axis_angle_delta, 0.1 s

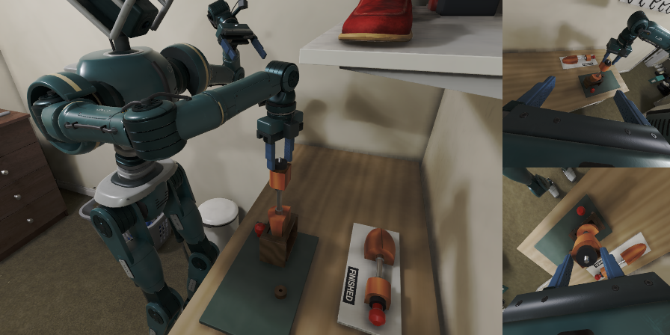R 472 10 315, 1 0 -100, 40 92 1, 51. L 257 285 509, 72 -41 -56, -44 -89 10, 110. Base. Camera 698 -606 686, -38 77 -51, 90 43 -3

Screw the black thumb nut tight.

right position: 0.0 0.0 0.0; rotation: 0.00 0.00 1.00 25.0
left position: 0.0 0.0 0.0
